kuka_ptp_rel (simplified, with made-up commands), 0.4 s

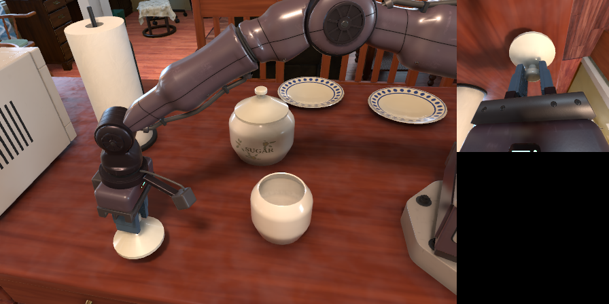R joints -27 68 7 52 -10 52 14, 512 291 98, 14 6 -99, -35 94 0, 24. Camera 156 507 514, 45 -65 -61, -85 -52 -7

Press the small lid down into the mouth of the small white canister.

PTP_REL {A1 3.40, A2 -19.78, A3 0.27, A4 29.04, A5 0.37, A6 -9.19, A7 -0.03}
GRIP(0.0)
